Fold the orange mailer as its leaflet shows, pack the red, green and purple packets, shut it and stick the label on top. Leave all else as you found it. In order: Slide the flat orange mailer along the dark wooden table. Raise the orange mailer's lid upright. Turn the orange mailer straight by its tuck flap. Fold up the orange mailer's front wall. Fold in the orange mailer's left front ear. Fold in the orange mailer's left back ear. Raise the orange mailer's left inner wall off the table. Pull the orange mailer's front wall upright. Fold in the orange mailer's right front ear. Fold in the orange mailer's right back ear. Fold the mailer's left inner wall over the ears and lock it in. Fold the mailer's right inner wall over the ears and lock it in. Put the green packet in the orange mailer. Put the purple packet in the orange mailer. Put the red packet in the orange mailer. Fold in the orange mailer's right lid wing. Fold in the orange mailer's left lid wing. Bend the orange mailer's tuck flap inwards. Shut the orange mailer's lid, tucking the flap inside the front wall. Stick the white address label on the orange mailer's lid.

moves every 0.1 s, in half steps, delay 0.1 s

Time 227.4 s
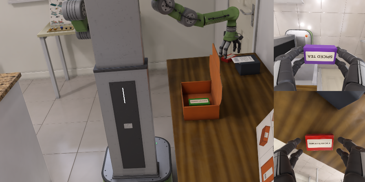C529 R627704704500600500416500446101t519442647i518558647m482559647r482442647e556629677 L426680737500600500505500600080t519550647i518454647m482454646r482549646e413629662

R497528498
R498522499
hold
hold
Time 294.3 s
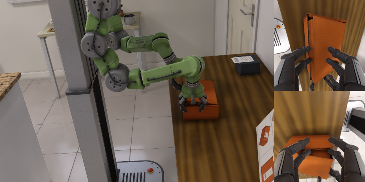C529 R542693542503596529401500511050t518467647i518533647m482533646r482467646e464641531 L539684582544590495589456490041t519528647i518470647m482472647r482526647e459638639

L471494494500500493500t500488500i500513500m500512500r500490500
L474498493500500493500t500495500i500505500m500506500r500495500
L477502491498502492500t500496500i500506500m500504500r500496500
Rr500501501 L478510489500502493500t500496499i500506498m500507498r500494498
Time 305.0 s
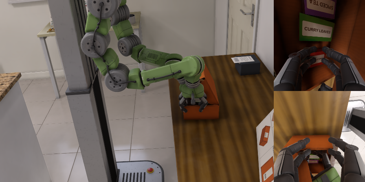C529 R542693542504596529401501511050t518467647i518533647m482533646r482467646e464641531 L555703561547588494588453490012t519514647i518486647m482486646r482514646e475642622

L503520502
Rm500505502 L504516505m500497502
L505512510m500494503
Rm500506502 L507510519m500492504
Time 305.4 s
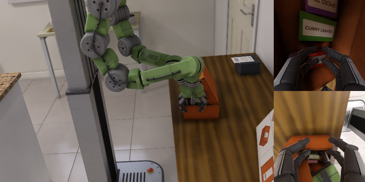C529 R542693542504596529401501512050t518467647i518533647m482532646r482466646e464641531 L555704562547588494588453490012t519514647i518486647m482492643r482514646e475642622

L505510526m500490505
L503510525m500488505
Rm500506503 L503510518m500487505
Rr500497502 Lm500486505
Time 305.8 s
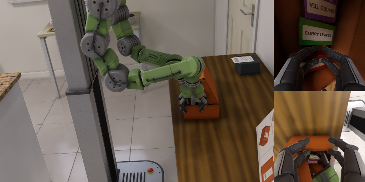C529 R542693542504596529401501511050t518467647i518533647m482533646r482465647e464641531 L556704564547588495587453490012t519514647i518486647m482492644r482514646e474642624

Rr500498502 L499512509m500485506
Rm500506502r500499501 Lm500484506
Rr500499501 Lm500483506
Rr500499501 Lm500481506
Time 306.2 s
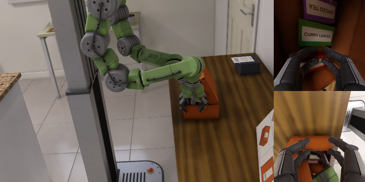C529 R542693542504596529401501511050t518467647i518533647m482534647r482465647e464641531 L556704565547588495587452490012t519514647i518486647m482492645r482514646e474642624

Rr500500501 Lm500480506
Lm500479506
Lm500478506
L499506506t500505500i500495500m500471505r500505500
Rr500501500 L501494503501500505500t500511500i500489500m500463503r500511500
L500488500t500515500i500484500m500456501r500516500
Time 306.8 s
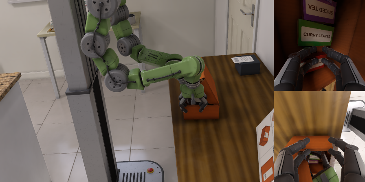C529 R542693542504596529401501511050t518467647i518533647m482534647r482466647e464641531 L556703565547588495587452490017t519517647i518484647m482486646r482516646e474642624

Rm500504501 L498488496503500507500t500517500i500482500m500453497r500518500
L496494495503500511500t500517500i500481500m500453493r500519500
Rm500503502 L497500493504500516500t500518500i500481500m500454490r500519500
Rr500501501 L497506493506500520500t500518500i500481500m500457488r500519500
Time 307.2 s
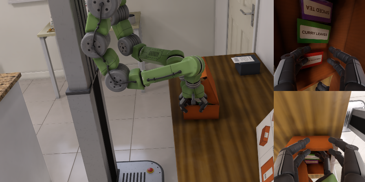C529 R542693542504596529401501511050t518467647i518533647m482535646r482466646e464641531 L556699563543590494590457490059t519538647i518463647m482450645r482537647e476641622

Rm500502502 L494508494505500522500t500518500i500481500m500460487r500519500
Rr500501501 L491510495505500522500
Rm500501502r500501501 L491502492505500522500m500483493
Rm500500502 L489500491505500522500m500489495
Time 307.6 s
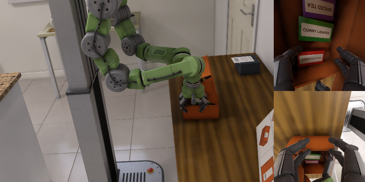C529 R543693542504596529401500511050t518467647i518533647m482536646r482467646e464641531 L556700562531595496595469489099t519558647i518443647m482421640r482557647e481640618

Rm500499502 L489500491505502522500m500494497
Rm500498502 L488502493505504522500m500497499r500501500
L490502494506504525500m500499499
Rm500498502 L491502495506504525500m500501500
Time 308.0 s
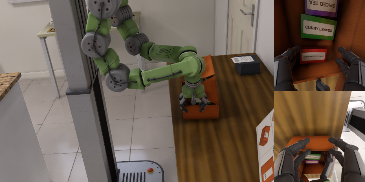C529 R543693542504596529401500511050t518467647i518533647m482535647r482467647e464641531 L554700561518598498597482487101t519559647i518442647m482426643r482559647e487637613

Rm500498502 L496502495505504522500m500502500
Rm500497502 L498502496505504519500m500503500
Lm500503500
Rm500497501 L499502502502502508500m500504501
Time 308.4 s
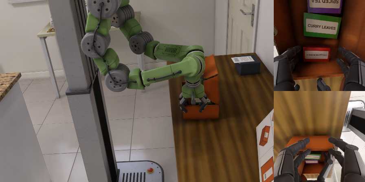C529 R542693542503596529401500511050t518467647i518533647m482535647r482466647e464641531 L553701560506600499599493484101t519559647i518442647m482431644r482559647e491635610

L499502502m500504501
Rr500502500 Lm500504501
Rm500497501 Lm500505501
Lm500504501
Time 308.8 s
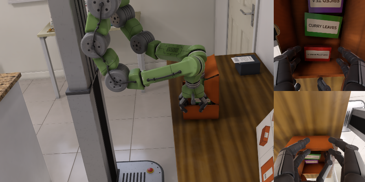C529 R542693542504596529401500511050t518467647i518533647m482534647r482466647e464641531 L553700560504600499599496484101t519559647i518442647m482437646r482559647e492635610

Rm500497501r500503500 Lm500503501
hold
Rm500496501r500504500
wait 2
L498512499501500505500t500499500i500502500m500503500r500497500
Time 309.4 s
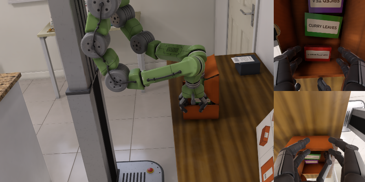C529 R542693542503596529401500511050t518467647i518533647m482534647r482466646e464641531 L553700560504600499599496484101t519559647i518442647m482441647r482559647e492635610

Rr500505501 L496522500502500508500t500492500i500512501m500513501r500488501
Rm500495501 L496528500502500508500t500498500i500503500m500504500r500496500
L498528499t500501500i500498500m500498500r500502500
Rr500505500 L500532500502500504500i500494499
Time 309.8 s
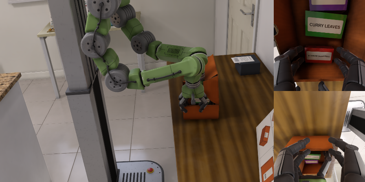C529 R542693542504596529401500511050t518467647i518533647m482534647r482466647e464641531 L552705559500600500599500484091t519554647i518448647m482448647r482552647e493635609

L502528501
Rm500494501 L502520501
Rr500506500
Lm500498499
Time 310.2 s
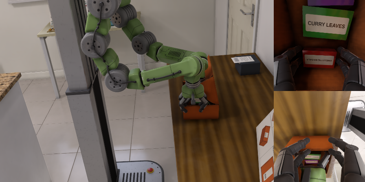C529 R542693542504596529401500511050t518467647i518533647m482534647r482466647e464641531 L552709559500600500599500484099t519557647i518443647m482444647r482557647e494635608

hold
Rm500493500 Lt500496499i500503500m500501499r500499499
Lt500491500i500508500m500507500r500493500
Lt500490500i500511500m500505500r500489500
Rm500492500 Lt500493500i500505500m500506500r500495500
